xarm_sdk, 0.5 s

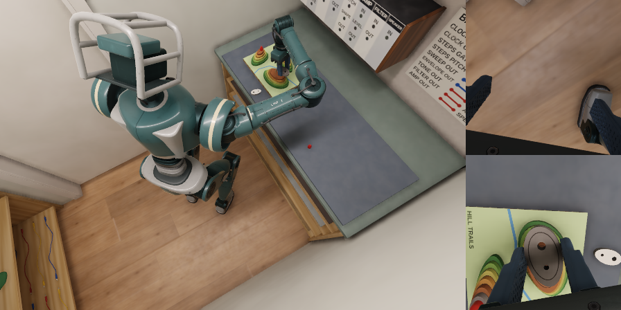R 485 -327 937, -8 -15 -98, -91 43 1, 38. L 153 362 340, 0 1 -100, 0 -100 -1, 110. Base. Camera -278 -442 1773, 33 21 -92, 35 -93 -8
right.set_servo_cartesian([485.3, -326.5, 936.7, 179.4, -10.0, -115.1])
right.set_gripper_position(291)
left.set_servo_cartesian([152.9, 362.5, 339.7, -179.6, -0.2, 0.0])
left.set_gripper_position(850)
base.move(0.0, 0.0, 0.0)

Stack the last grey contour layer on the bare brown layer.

right.set_servo_cartesian([510.4, -296.4, 922.8, 179.9, -9.8, -117.9])
right.set_gripper_position(195)
left.set_servo_cartesian([152.9, 362.4, 339.6, -179.6, -0.2, 0.0])
base.move(0.3, 0.0, 0.0)
